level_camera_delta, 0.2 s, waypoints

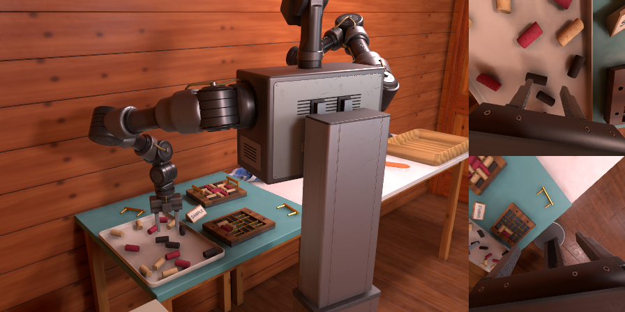R 219 414 1463, 0 100 0, 99 0 17, 110. L -252 705 1316, 0 100 0, 97 0 23, 55. Base. Camera 766, 0 32 95, 100 1 0

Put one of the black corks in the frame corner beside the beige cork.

R500501500500499500500 L479504491500502500500 B500500500
